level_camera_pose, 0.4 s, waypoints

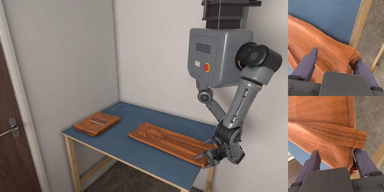R 365 884 1036, -59 71 38, 59 71 -39, 70. L 474 884 1201, -59 71 38, 60 70 -39, 74. Base. Camera 892, 0 37 93, 100 1 0
R591721509441571538559571461070 L619721550441571538560570461074 B500500500

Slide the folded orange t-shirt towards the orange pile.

R592718508441571538560570462048 L619718550441571539559571461048
